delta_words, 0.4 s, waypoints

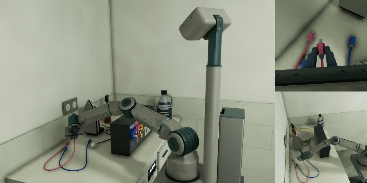R -438 624 1550, -23 71 67, 95 2 31, 20. Base. Camera 698, 0 20 98, 100 2 0

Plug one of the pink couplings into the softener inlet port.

R right 94 up 81 near 85 tipnear 1 ccw 6 close 20 B500500500
